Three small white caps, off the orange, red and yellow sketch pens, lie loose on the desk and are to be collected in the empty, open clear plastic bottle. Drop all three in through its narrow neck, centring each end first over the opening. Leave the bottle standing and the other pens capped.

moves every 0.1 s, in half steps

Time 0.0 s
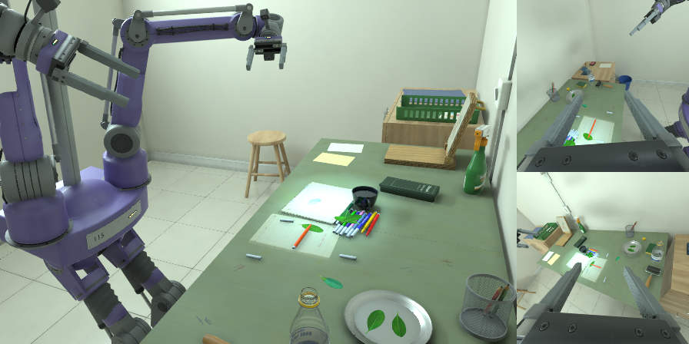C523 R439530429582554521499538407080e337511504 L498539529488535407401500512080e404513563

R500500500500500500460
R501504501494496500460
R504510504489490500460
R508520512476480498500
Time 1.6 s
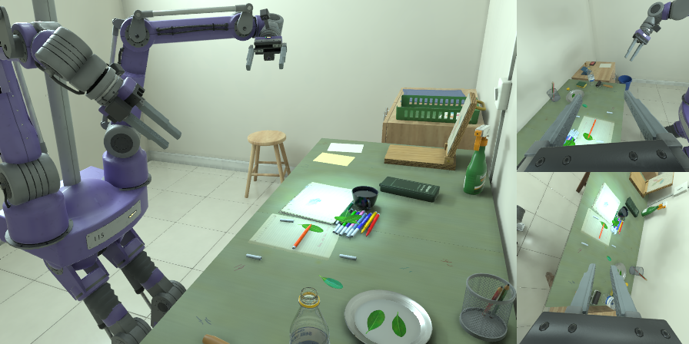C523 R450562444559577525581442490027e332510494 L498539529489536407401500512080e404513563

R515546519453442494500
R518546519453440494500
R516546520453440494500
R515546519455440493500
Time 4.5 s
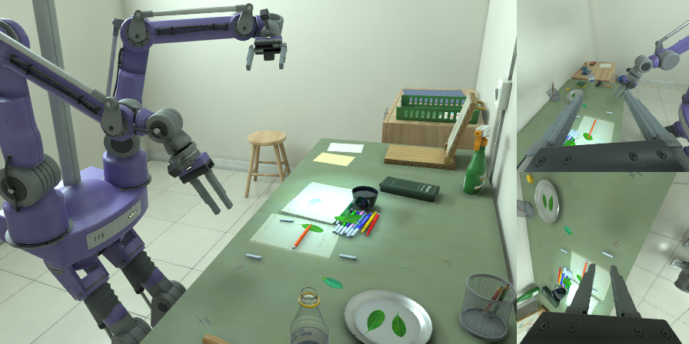C523 R470615463547588493413548514027e352509478 L498539529489536407401500512080e404513563

R517542512459440509500
R517542512460440510500
R514542512459440512500
R514544512460438513500
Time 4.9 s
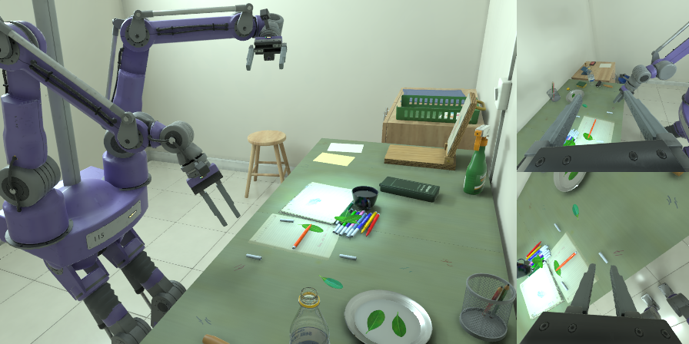C523 R473624466546588486416537459027e362511477 L498539529489536407401500512080e404513563

R515544510461438514500
R515544508464440515500
R513540507468444513500
R510536505473450512500
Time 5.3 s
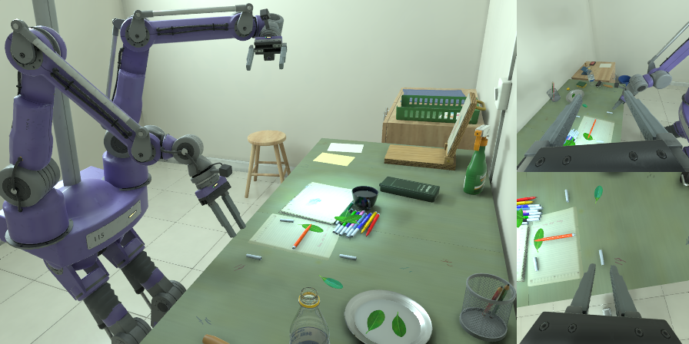C523 R476634468544588482443512419027e373515478 L498539529489536407401500512080e404513563

R507526502480464508500
R506516500489478505500
R503508500494488503500
hold
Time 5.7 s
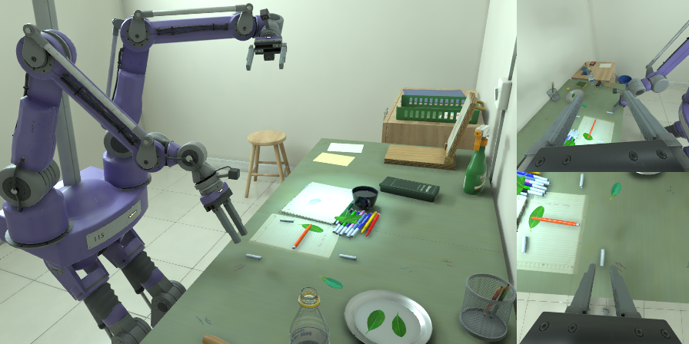C523 R478638468544588481460500408027e377517478 L498539529489536407401500512080e404513563

hold
R504510499500500500500
R510520496500498500500
R516534493500496500500
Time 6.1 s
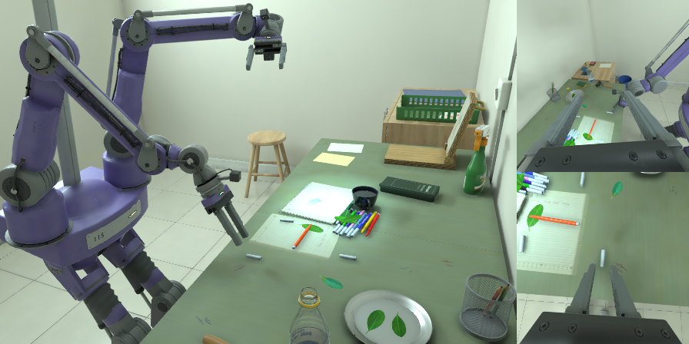C523 R479640468544588481461500408027e380518478 L498539529488536407401500512080e404513563

R521544491500494500500
R520542492
R516534496500498500500
R509524497
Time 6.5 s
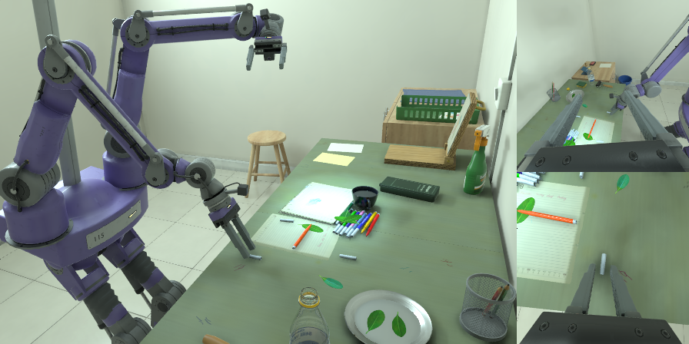C523 R483649466545588483464500407027e389524477 L498539529489536407401500512080e404513563

R504514499
R501506499
hold
hold
R500502500500500500473
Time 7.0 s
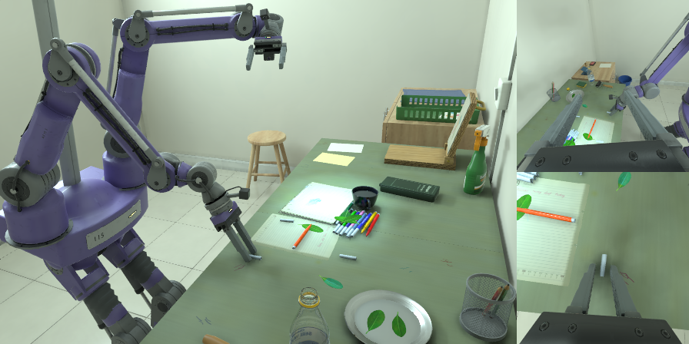C523 R483651466545588483464500407027e390525477 L498539529488536407401500512080e404513563

hold
hold
hold
hold
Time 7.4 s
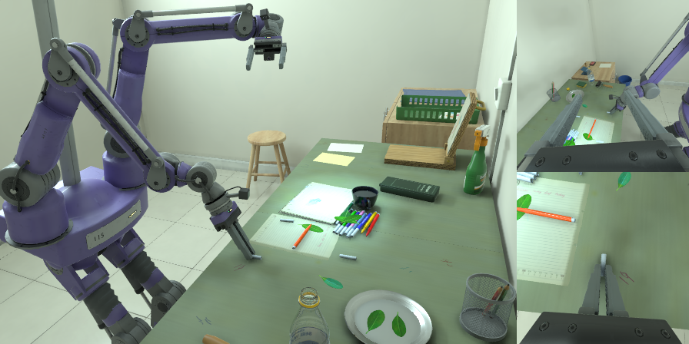C523 R483651466545588483464500407008e390525477 L498539529488536407401500512080e404513563

hold
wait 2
R503488497504506499500
R503472494511514497500
R503450483521526494500
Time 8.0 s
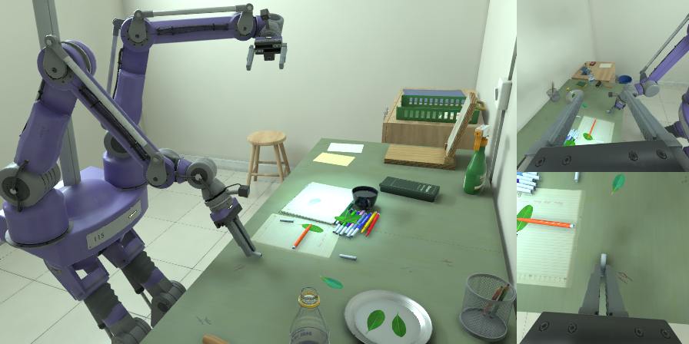C523 R484647465545588485457506410008e388523476 L498539529488535407401500512080e404513563

R505432468531538490500
R507428452540544490500
R509430439544546491500
R509434431544546494500
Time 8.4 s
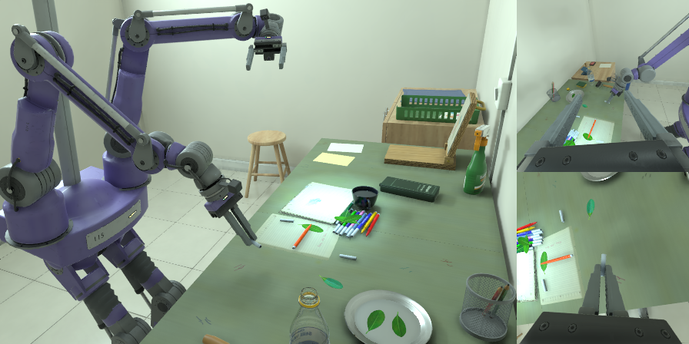C523 R485631454547588497431534436008e377517473 L498539529488535407401500512080e404513563

R511440427544544497500
R512446425544546500500
R512448423544546503500
R512448417541546505500
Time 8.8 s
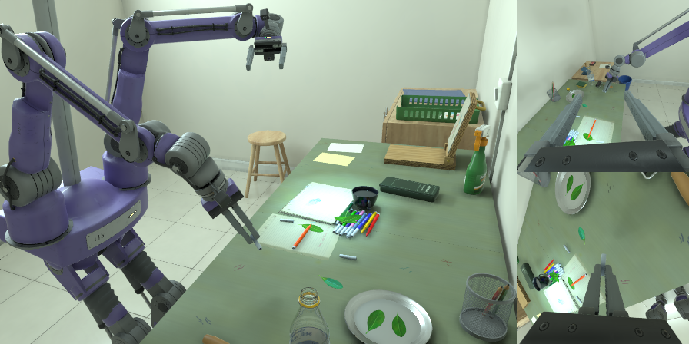C523 R488619436547588510415548478007e375517468 L498539529488535407401500512080e404513563

R515450414539548507500
R517452413541550503500
R520454410541548500500
R520456410540548495500
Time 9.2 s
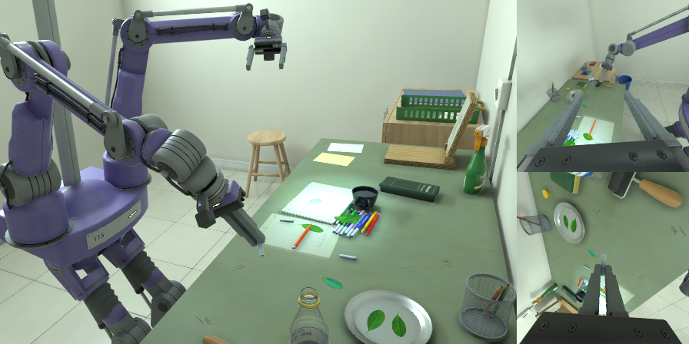C523 R492608417550584520415545526007e379521461 L498539529489535407401500512080e404513563

R522458410541548491500
R524458412543544490500
R525460413541542488500
R527462414543540487500
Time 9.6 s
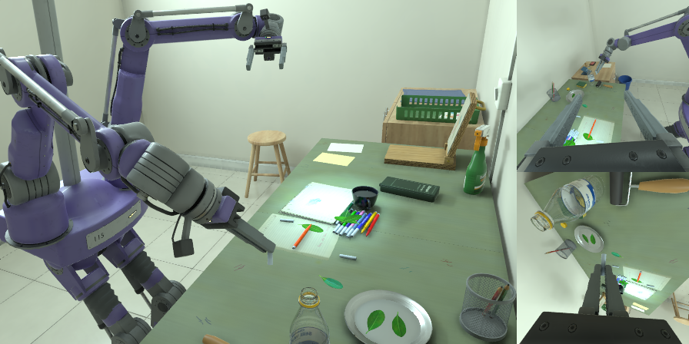C523 R497599397564573526433535566007e383527450 L498539529489535407401500512080e404513563

R529464415541540486500
R532468415541538486500
R536470416541536486500
R539474422540532487500
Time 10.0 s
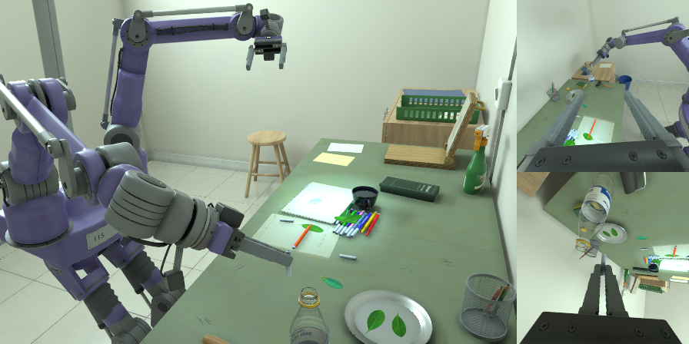C523 R505591378578557527458514590007e387537439 L498539529489536407401500512080e404513563

R539482433534528490500
R531490454523520492500
R522496474514512495500
R513500488507508496500
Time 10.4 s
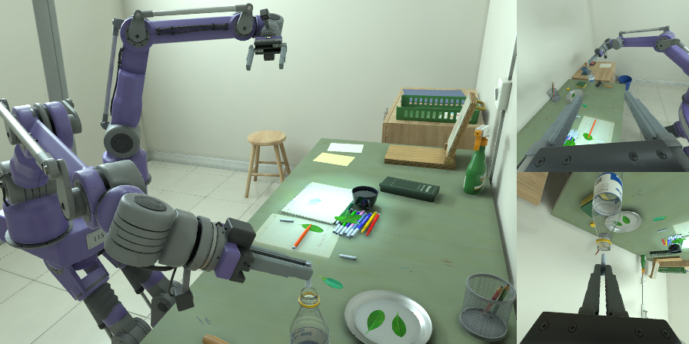C523 R511589369584549525471500596007e390547431 L498539529489536407401500512080e404513563

R507500496
hold
hold
hold
R499506499
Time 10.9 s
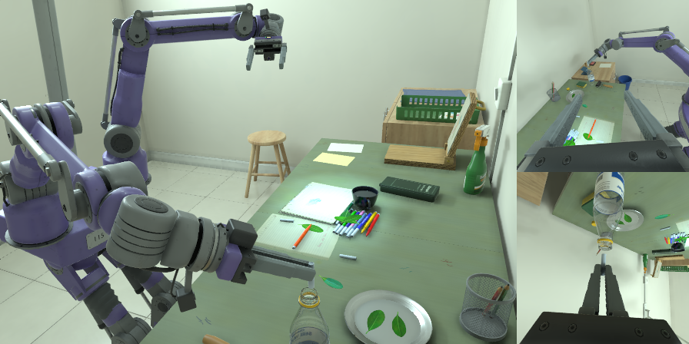C523 R512589369584548524472500596007e391548431 L498539529488536407401500512080e404513563

R497512497
R497518497501500501500
R497520500
R499516501
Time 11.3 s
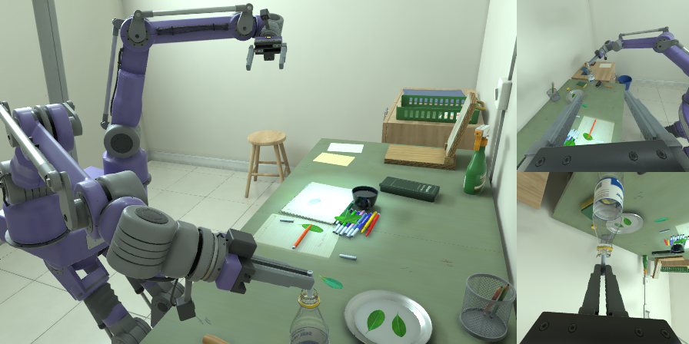C523 R511593369584548525472500596007e391548431 L498539529488536407401500512080e404513563

R500510500500500500520
hold
hold
hold
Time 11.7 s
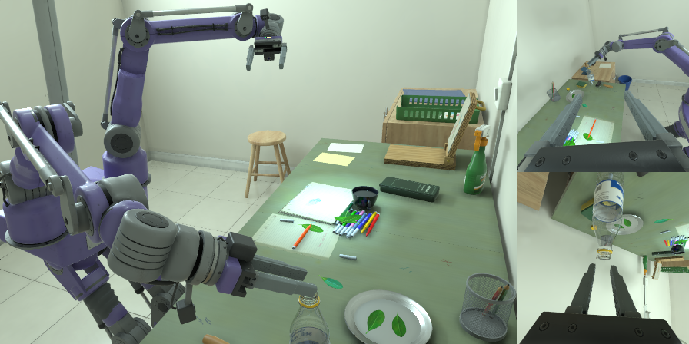C523 R511594369584548525472500596027e391549431 L498539529488536407401500512080e404513563

hold
hold
hold
hold
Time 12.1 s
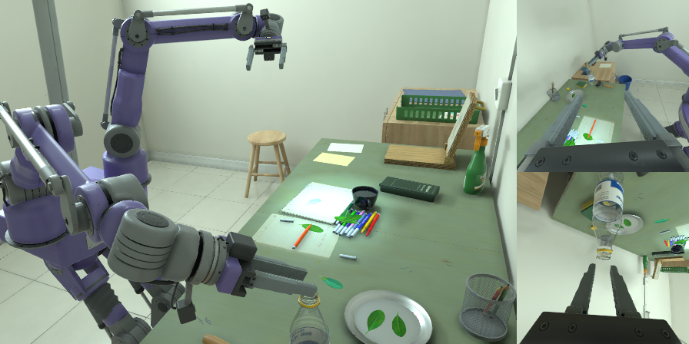C523 R511594369584548525472500596027e391549431 L498539529488536407401500512080e404513563

hold
R490500510494494500500
R481498524487488501500
R476502550477480505500
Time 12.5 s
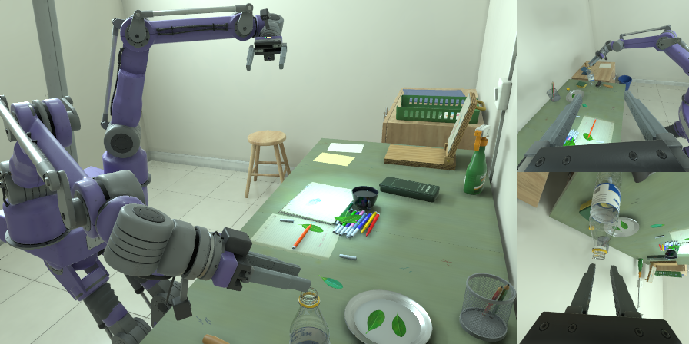C523 R508594372582551527466506594027e390546432 L498539528488536407401500512080e404513563

R476510580467472506500
R479516597463464507500
R481520606460460510500
R484524606459460509500
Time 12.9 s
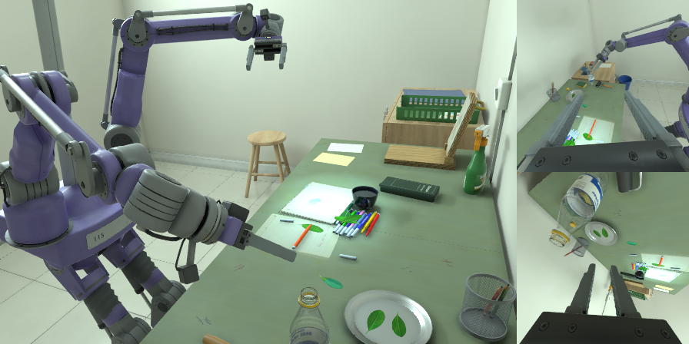C523 R504598394571564531441529576027e387534443 L498539528488536407401500512080e404513563

R486524604459460509500
R489524604459460509500
R489526604460458507500
R489526604463458507500
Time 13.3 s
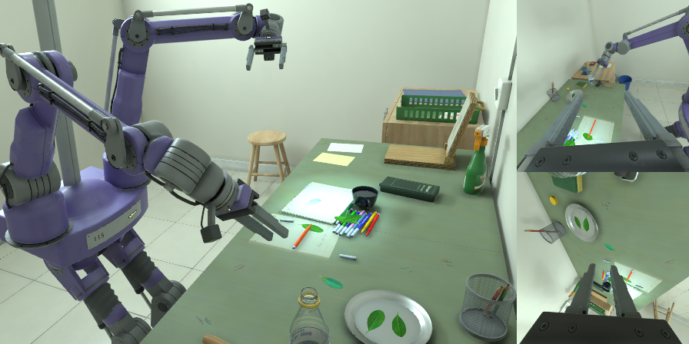C523 R501604418558576529420544542027e384526455 L498539529488536407401500512080e404513563

R490526603464458506500
R493526603465458503500
R496526603467460500500
R496526603468460498500
